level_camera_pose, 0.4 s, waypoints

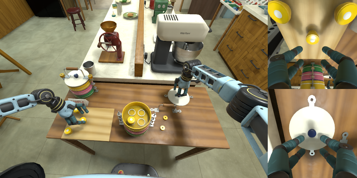R 298 619 448, 0 100 0, -5 0 -100, 36, tips 18 -26 131, 19 26 131, -19 26 131, -19 -26 131. L -284 598 259, 44 90 -2, 4 0 100, 45, tips 19 30 131, 19 -31 131, -19 -30 131, -19 29 131. Base. Head 4 53. Camera 682, 0 80 60, 100 0 0
R574655362500600500495500400036t500500500i500500500m500500500r500500500 L429650315544590498504500600045t500500500i500500500m500500500r500500500 B500500500 E500500

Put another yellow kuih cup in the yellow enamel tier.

L429658315544590498504500600045
